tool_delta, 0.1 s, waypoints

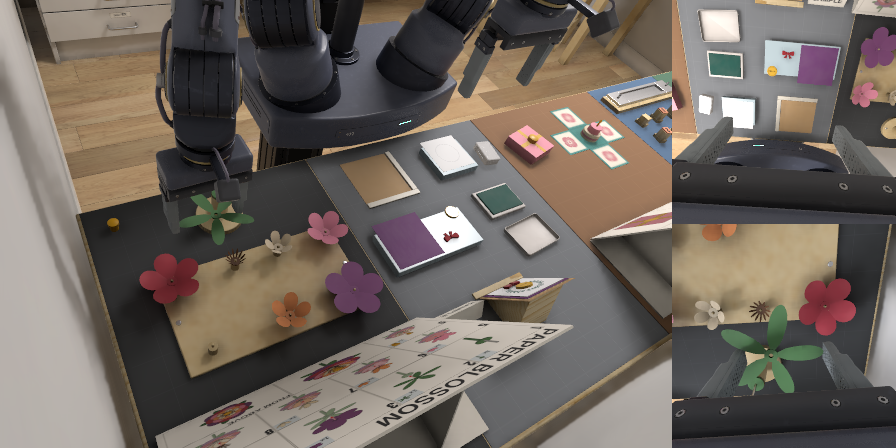R -78 556 435, 0 100 0, -86 0 -51, 84. L 317 369 600, 0 100 0, -88 0 -48, 110. Base. Camera 677, 16 77 62, 98 -20 0

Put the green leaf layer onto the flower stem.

R454480501501499499497 L500499500500500500500 B501499500
